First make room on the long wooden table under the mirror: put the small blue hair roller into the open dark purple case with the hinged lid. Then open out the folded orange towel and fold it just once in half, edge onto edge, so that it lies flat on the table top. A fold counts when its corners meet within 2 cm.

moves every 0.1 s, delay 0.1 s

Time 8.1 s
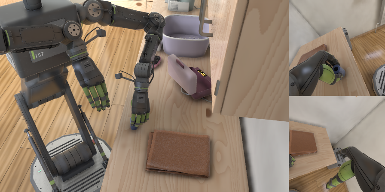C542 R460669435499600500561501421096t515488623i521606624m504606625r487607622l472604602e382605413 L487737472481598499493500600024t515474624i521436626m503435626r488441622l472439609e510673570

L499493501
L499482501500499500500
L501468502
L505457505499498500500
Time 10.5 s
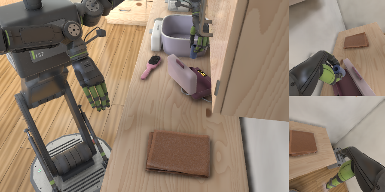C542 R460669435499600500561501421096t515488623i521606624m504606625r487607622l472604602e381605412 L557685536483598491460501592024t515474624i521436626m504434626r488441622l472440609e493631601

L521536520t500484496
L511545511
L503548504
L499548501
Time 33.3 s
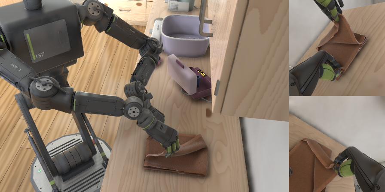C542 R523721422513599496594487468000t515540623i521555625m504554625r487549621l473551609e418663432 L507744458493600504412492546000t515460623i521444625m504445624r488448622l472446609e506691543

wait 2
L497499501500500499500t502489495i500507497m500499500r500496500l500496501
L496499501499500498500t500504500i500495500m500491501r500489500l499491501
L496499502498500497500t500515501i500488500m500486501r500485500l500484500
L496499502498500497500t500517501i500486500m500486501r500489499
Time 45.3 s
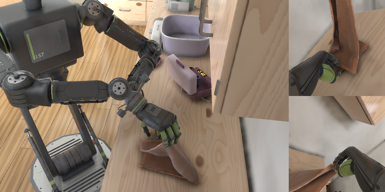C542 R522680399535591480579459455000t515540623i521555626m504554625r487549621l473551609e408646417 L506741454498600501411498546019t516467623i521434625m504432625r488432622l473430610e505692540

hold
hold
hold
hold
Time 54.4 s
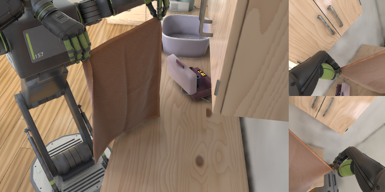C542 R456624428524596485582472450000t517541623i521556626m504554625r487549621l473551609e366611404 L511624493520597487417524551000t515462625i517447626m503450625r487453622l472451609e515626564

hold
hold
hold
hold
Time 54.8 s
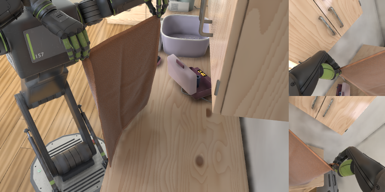C542 R455623429524596486582472450000t518541623i521556626m504553625r487549621l473551609e365611405 L511624493520597487418524552000t515462625i517447626m503450625r487453622l472451609e515626564

hold
hold
hold
hold
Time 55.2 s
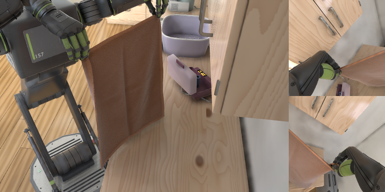C542 R455623429524596486582472450000t518541623i521556626m504553625r487549621l473551609e365611405 L511623493520597487418524552000t515462625i517447626m503450625r487453622l472451609e515626564

hold
hold
hold
hold
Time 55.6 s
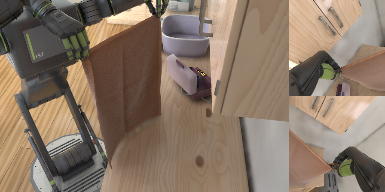C542 R455623429524596486582472450000t518541623i521556626m504553625r487549621l473551609e365611405 L511623493520597487418524552000t515462625i517447626m503450625r487453622l472451609e515626564

hold
hold
hold
hold
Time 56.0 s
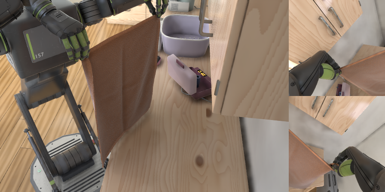C542 R455623429524596486582472450000t518541623i521556626m504553625r487549621l473551609e365611405 L511623493520597487418524552000t515462625i517447626m503450625r487453622l472451609e515626564

hold
hold
hold
hold
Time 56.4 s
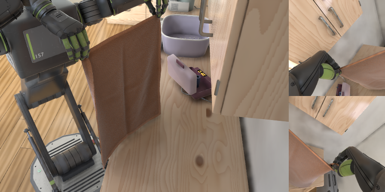C542 R455623429524596486582472450000t518541623i521556626m504553625r487549621l473551609e365611405 L511623493520597487418524552000t515462625i517447626m503450625r487453622l472451609e515626564

hold
hold
hold
hold
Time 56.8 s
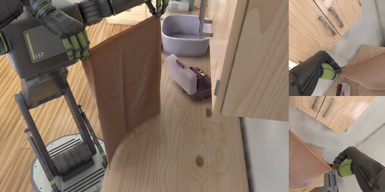C542 R455623429524596486582472450000t518541623i521556626m504553625r487549621l473551609e365611405 L511623493520597487418524552000t515462625i517447626m503450625r487453622l472451609e515626564

hold
hold
hold
hold
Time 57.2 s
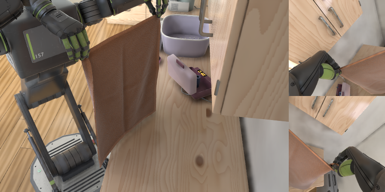C542 R455623429524596486582472450000t518541623i521556626m504553625r487549621l473551609e365611405 L511623493520597487418524552000t515462625i517447626m503450625r487453622l472451609e515626564

hold
hold
hold
hold
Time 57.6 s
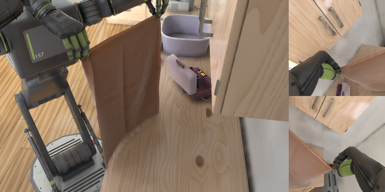C542 R455623429524596486582472450000t518541623i521556626m504553625r487549621l473551609e365611405 L511623493520597487418524552000t515462625i517447626m503450625r487453622l472451609e515626564

hold
hold
hold
hold
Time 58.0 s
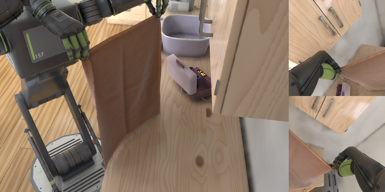C542 R455623429524596486582472450000t518541623i521556626m504553624r487549621l473551609e365611405 L511623493520597487418524552000t515462625i517447626m503450625r487453622l472451609e515626564

hold
hold
hold
hold
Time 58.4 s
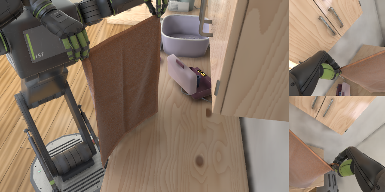C542 R455623429524596486582472450000t518541623i521556626m504553624r487549621l473551609e365611405 L511623493520597487418524552000t515462625i517447626m503450625r487453622l472451609e515626564

hold
hold
hold
R510503491498500498500 L508503494499499498500e499501503
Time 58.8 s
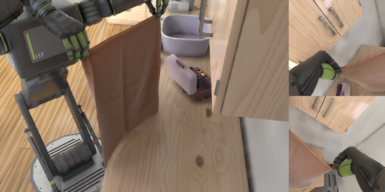C542 R455623429524596486582472450000t518541623i521556626m504553624r487549621l473551609e365611405 L511623493520597487418524552000t515462625i517447626m503450625r487453622l472451609e515626564

R522508485497501496500 L516507487498499496500e499503505
R532512480496501495500 L522510483497499495500e500506504
R538513477496500495500 L525512480497499495500
R540515475495500494500 L526515479497499495500
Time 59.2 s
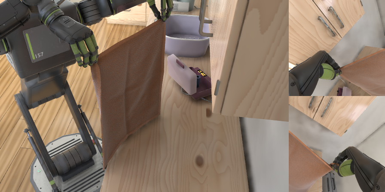C542 R464626424528594482580467450000t517541623i521556626m504553625r487549621l473551609e369614404 L516626489524596485419528551000t515462625i517447626m503450625r487453622l472451609e515627566

R540517475495500493500i499485494 L526517479497499494500
R540520475495500492500 L526520480496499494500
R539523475495500492500 L527523481496500494500
R538526475495500493500 L527526482497500495500
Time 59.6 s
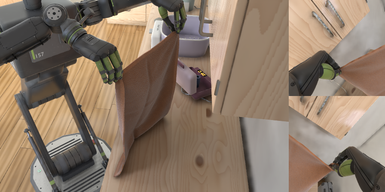C542 R482633413537590477577457453000t517541623i521556626m504553625r487549621l473551609e378621404 L528634480531593481420536548000t515462625i517447626m503450625r487453622l472451609e516632566

R536529476496500494500 L526528483498500496500
R533531478497500495500 L524530484498500496500
R530532480497500495500 L523531485
R528532481497500496500 L522531486499500498500
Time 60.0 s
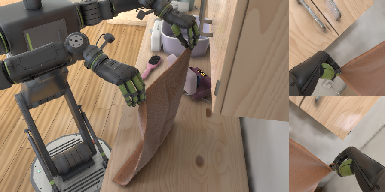C542 R498645403544586472573448455000t517541623i521556626m504553625r487549621l473551609e386630404 L540646472536591478423543547000t515461625i517447626m503450625r487453622l472451609e516637567

R526533482497500496500 L521531486i503518493
R524532484498500496500 L521531486499500498500
R524533484498500497500 L521531486
R523532484498500497500 L521530486499500498500
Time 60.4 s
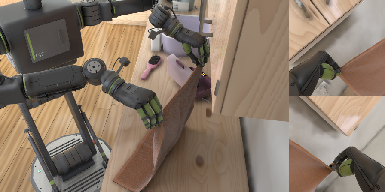C542 R511659396548582470570443457000t517541623i521556626m504553625r487549621l473551609e393640407 L551660466538590477424544547000t515461625i516447626m503450625r487453622l472451609e517641565

R523532485497500497500 L521530486
R523532485497500496500 L521531487499500499500
R522532485498500496500 L521530487499500498500i503518493e503508486
R521531486498500497500e529507525 L520529487e504507486
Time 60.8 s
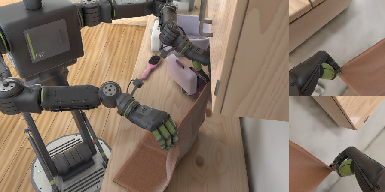C542 R522673389552579467567439459000t517541623i521556626m504553625r487549621l473551609e402649413 L561674460539589476424546547000t515461625i517447626m503450625r487453622l472451609e518646560

R520530486498501497500e535493533 L518528488499499499500e504509485
R515528488499502498500e534503537 L511530493499499500500e503510489
R508530493501504500500 L501533498501500501500
R495531502504507503500 L490529505502500503500
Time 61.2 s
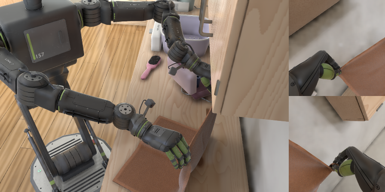C542 R531687383554577466565436459000t517541623i521556626m504553625r487549621l473551609e415651425 L569688455540588476424547546000t515461625i517447626m503450625r487453622l472451609e519649555

R482526510506509505500 L481525511503500505500
R473523513508510507500e486503482 L475522515503500505500
R470524515509511508500e486507485 L472523516504500505500
R471526517509511509500e490512491 L473525517504500506500
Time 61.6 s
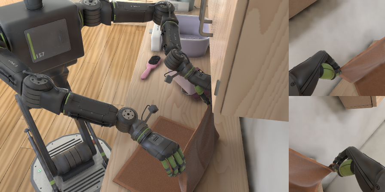C542 R526700386544583466563444446000t517541623i521556626m504553625r487549621l473551609e414655424 L562700459534592479422540548000t515461625i517447626m503450625r487453622l472451609e519652557

R472527517509511509500e493513495 L473527517504500506500
R473526516509511509500 L474526517504500506500
R472526516509511509500 L473526516504500506500
R471526516509512509500 L473525516504500506500
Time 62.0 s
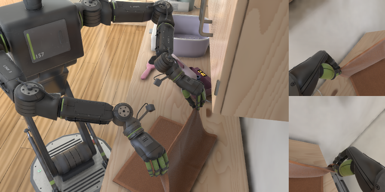C542 R514712393528592472559461429000t517541623i521556626m504553625r487549621l473551609e409660421 L550712466526595484419531550000t515461625i517447626m503450625r487453622l472451609e518654561

R472526516509512509500 L473524516504500506500
R475523514509510508500 L475522514503500506500
R480518511507508506500t501519492 L480518512503500504500
R486511507504505504500 L487511508502500503500
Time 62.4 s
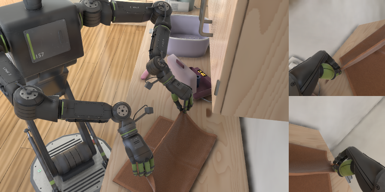C542 R502723400512597481550478416000t517541623i521556626m504553624r487549621l473551609e408663420 L539723473518598490416520551000t515461625i517447626m503450625r487453622l472451609e517656564

R493504503 L494504503
hold
Rl500499500
hold
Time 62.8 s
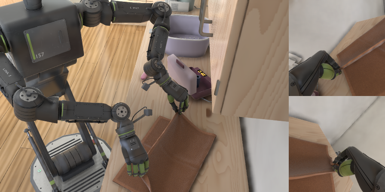C542 R498727402507598484547482413000t517541623i521556626m504553624r487549621l473551609e407664420 L536727475515598491416517551000t515461625i517447626m503450625r487453622l472451609e516657564

hold
R492502505503504501500 L492502505501499502500e501496499
R485505509506509501500 L485506510502498504500e500497502
R479508511507512502500 L482508514503498505500
R477509512507512502500 L480510516504498507500
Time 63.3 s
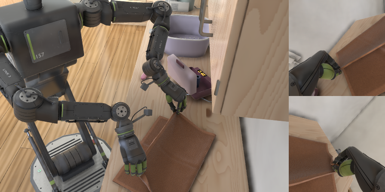C542 R495728404506599488541487410000t517541623i521556626m504553624r487549621l473550609e407665420 L533728477512599493415514550000t515461625i517447626m503450625r487453622l472451609e516656565

R478511513507512502500 L480511515504498507500
R480511511506511502500 L481511513504498506500
R484513509505508502500 L485513510503498505500
R487514507503505501500 L488514507502499504500
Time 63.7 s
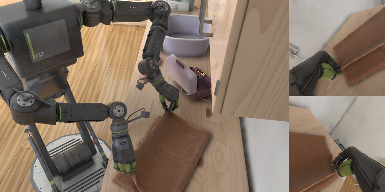C542 R486733409501600497525497403000t516541623i521555626m504553624r487549621l473550609e405668419 L524733484503600499412503548000t515461625i517447626m503450625r487453622l472451609e516657567

R490515505 L491515505502500503500
R492515504 L493515504502500503500
R494513503501500500500 L494514503
R495512502 L495512503501500501500
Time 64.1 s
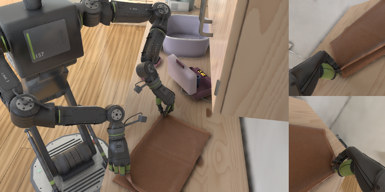C542 R482740412500600500520500402000t516541623i521555626m504553624r487549621l473550609e403672419 L521740486497600502412497547000t515461625i517447626m503450625r487453622l472451609e516659566

R496507501 L497506501501500501500
L498501500
hold
hold
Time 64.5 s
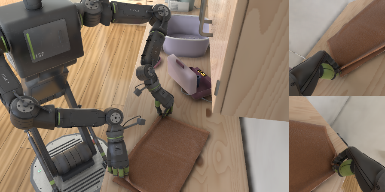C542 R481744412500600501520501402000t516541623i521555626m504553624r487549621l473550609e402673419 L519744487496600503412495547000t515461625i517447626m503450625r487453622l472451609e516660565

R497499499498500500500t501518492i499487495m500496498r500501501l500501500 L498498501t502476490i503516494m501505497r500499500l500499501
R496499497496500499500t500507497i499495498m500501500r500506501l499506500 L497498501t501490495i503506497m501496499r499492500l499492501
R495499496495500499500t499494500i499505499m500508500r500511500l499513501e496503499 L497498502t499507499i502490500m501488500r499482500l498484501
R494499495495500499500t499489501i499509500m500511501r500514500l500515500e497504499 L497498501t498514499i500485499m501483501r499480500l500478500
R493499495496500499500t499488501i500509500m500511501l501510500 L497498501t498516500i500482500m500484500r501486500l501486499
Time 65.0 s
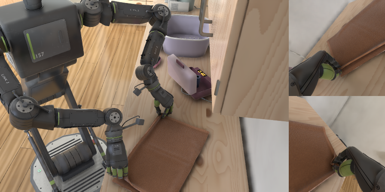C542 R480743411501600496521496402001t516539623i521556626m504555624r487554622l472555609e402674419 L519744487496600503412495547001t517462624i521445626m504446624r487445622l471444610e516660565

R493499495496500499500m500505501r500506500l501506499 L497497501i501489499m500490500r501493500l502493499
R493499494497500500500t500497500i500502500 L497497502t500504500i500497499l501498499
R492500493498500500500 L497498502
R491499491t500501500i500499500 L497498501t500499500i500501500l500499500
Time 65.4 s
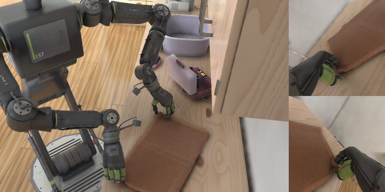C542 R477744408502600490520490403022t515528624i521565626m504565626r487564622l473566609e400674418 L518743488496600503412495547032t515477624i521429625m504431625r487431622l472429609e515660566

R490499490 L496497501
R490499490 L496492502
R490499491 L496486502
R490495491 L496479503
